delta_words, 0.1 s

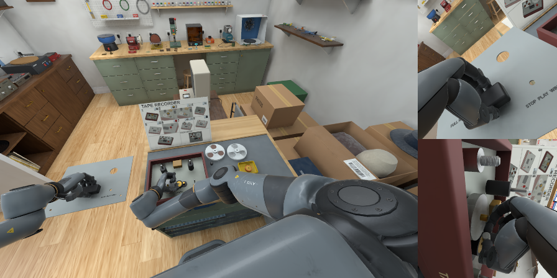R -165 699 313, 72 62 32, -41 0 91, 3, tips 18 32 107, 25 58 109, 6 44 74, -13 40 66. L -516 597 233, 0 100 -1, 19 -1 -98, 29, tips 17 -24 123, 26 -69 125, 6 -69 124, -15 -69 121. Base. Head -19 49. Camera 752, 0 75 66, 100 0 0

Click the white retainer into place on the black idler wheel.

R right 1 close 3t500504499i500495498m500500497r500500497 L up 3 tipaway 0 close 15t507451475i497532487m500518491r498506498 B500500500
